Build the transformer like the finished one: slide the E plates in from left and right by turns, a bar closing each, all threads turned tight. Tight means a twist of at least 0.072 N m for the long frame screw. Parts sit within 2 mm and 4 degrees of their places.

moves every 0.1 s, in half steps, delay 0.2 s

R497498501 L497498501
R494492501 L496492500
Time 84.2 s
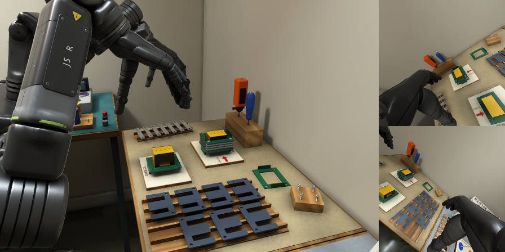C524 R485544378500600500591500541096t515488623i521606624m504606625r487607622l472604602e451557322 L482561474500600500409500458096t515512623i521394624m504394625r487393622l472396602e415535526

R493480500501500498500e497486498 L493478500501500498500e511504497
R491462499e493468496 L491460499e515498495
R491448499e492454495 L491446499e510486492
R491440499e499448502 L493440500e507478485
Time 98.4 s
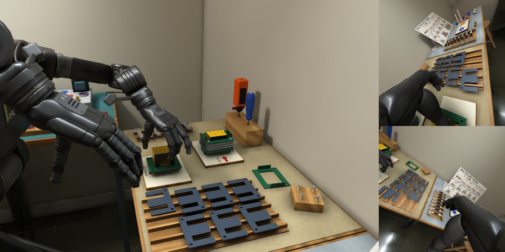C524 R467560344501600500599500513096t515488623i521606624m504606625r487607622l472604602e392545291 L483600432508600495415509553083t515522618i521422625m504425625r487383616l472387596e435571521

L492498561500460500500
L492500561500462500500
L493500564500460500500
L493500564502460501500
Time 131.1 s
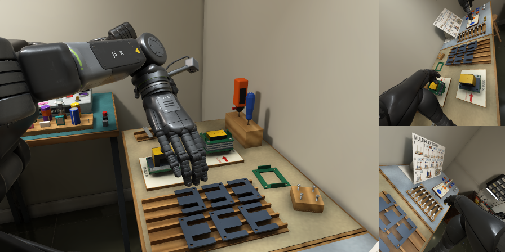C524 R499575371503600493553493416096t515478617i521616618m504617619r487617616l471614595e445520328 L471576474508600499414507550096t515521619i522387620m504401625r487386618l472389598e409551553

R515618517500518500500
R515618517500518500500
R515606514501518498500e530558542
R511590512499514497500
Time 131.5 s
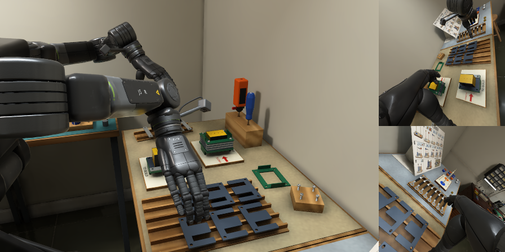C524 R502598374503600492542492410096t515478617i521616618m504617619r487617616l471614595e453528336 L471576474508600499414507550096t515521619i522387620m504401625r487386618l472389598e409551553

R507560507499510497500
R502528504
hold
hold
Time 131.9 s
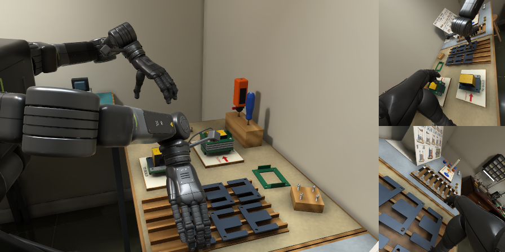C524 R505617377503600492533491406096t515478617i521616618m504617619r487617616l471614595e458539344 L471576474508600499414507550096t515521619i522387620m504401625r487386618l472389598e409551553

hold
hold
hold
R498498496 L498500499
hold
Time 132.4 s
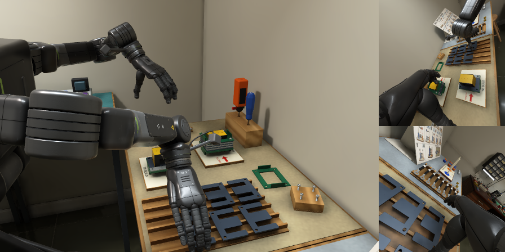C524 R505618377503600492532491406096t515478617i521616618m504617619r487617616l471614595e458540344 L471576474508600499414507550096t515521619i522387620m504401625r487386618l472389598e409551553

hold
hold
Ri500494504m500493505
Ri500484505m500486504
Ri500484505m500485503
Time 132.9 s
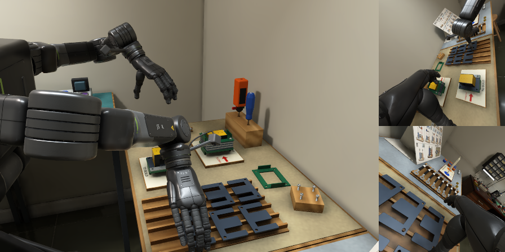C524 R505618377503600492532491406096t515478617i521616618m504617619r487617616l471614595e458540344 L471576474508600499414507550096t515521619i522387620m504401625r487386618l472389598e409551553

Ri500486504m500485502
Ri500490502m500489502
hold
hold
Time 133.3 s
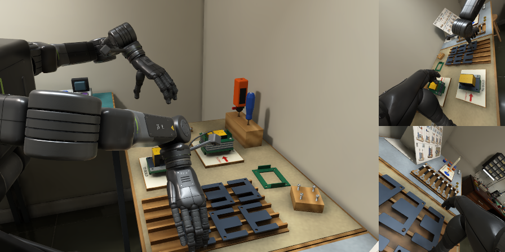C524 R505618377503600492532491406096t515478617i521598625m504598624r487617616l471614595e458540344 L471576474508600499414507550096t515521619i522387620m504401625r487386618l472389598e409551553

hold
hold
R499514497503500502500
R501530494506500501500
R503530492502500501500
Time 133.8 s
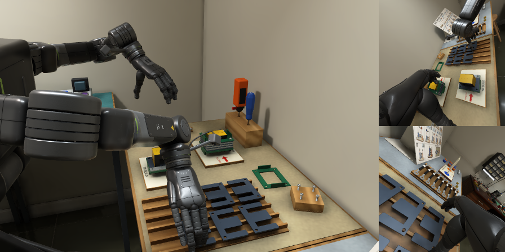C524 R505618377503600492532491406096t515478617i521592625m504593625r487617616l471614595e458540344 L471576474508600499414507550096t515521619i522387620m504401625r487386618l472389598e409551553

R501514494497500498500
R499510494
R500510493
R500510493 L499498497
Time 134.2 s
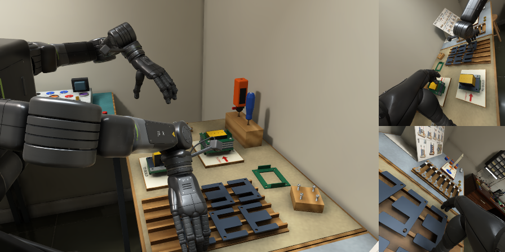C524 R506622376502600494532493406096t514477617i521592625m504593625r487617616l471614595e458542343 L471576474508600499414507550096t515521619i522387620m504401625r487386618l472389598e409551553

hold
hold
hold
hold
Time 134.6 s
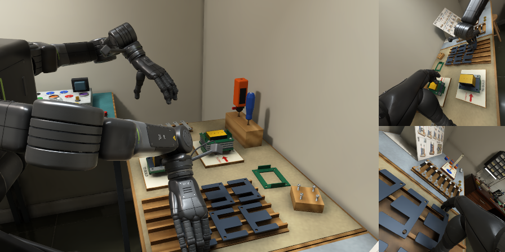C524 R506624375502600493532492406096t515478617i521592625m504593625r487617616l471614595e458543343 L471576474507600499414507550096t515521619i522387620m504401625r487386618l472389598e409551553

Ri500487500m500489500
hold
Ri500488500m500489500
Ri500486499m500490500
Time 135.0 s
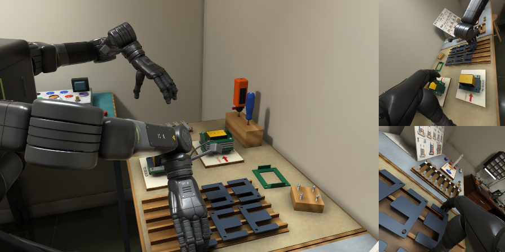C524 R506623375503600492532492406094t515478617i521586626m504587625r487617616l471614595e458543344 L471576474508600499414507550096t515521619i522387620m504401625r487386618l472389598e409551553

Rm500489499
hold
Rt498502501m500492499
hold
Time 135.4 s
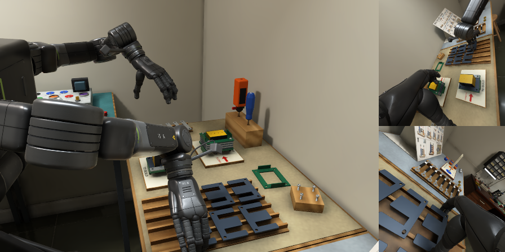C524 R506623375503600492532492406091t516476617i521582626m504582626r487617616l471614595e458543344 L471576474508600499414507550096t515521619i522387620m504401625r487386618l472389598e409551553

Rm500493499
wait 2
R498490499
R499482497
R499476497
